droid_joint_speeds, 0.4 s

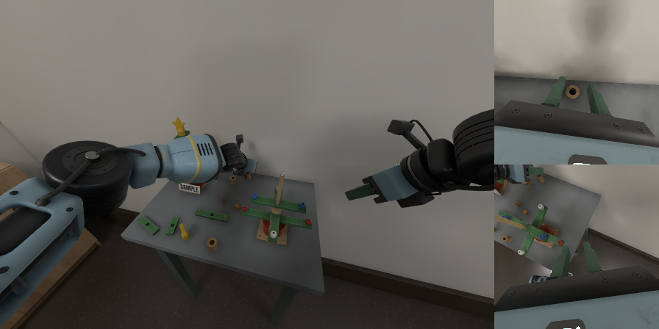R joints 149 69 -107 133 -94 69 43, 464 -253 1015, 46 19 -87, 39 -92 0, 26. L joints 122 4 -120 57 -107 30 52, 749 -8 857, 65 -28 -71, -39 -92 0, 43. Torso joints 382. Base. Head 0 38. Camera 209 0 1297, 79 0 -62, 0 -100 0

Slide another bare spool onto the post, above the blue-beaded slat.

[0.00, 0.00, 0.00, 0.00, 0.00, 0.00, 0.00, 0.76, -0.05, -0.02, -0.01, -0.04, -0.03, -0.02, 0.01, 0.61, 0.000, 0.000, 0.000, 0.000, 0.00, 0.00]
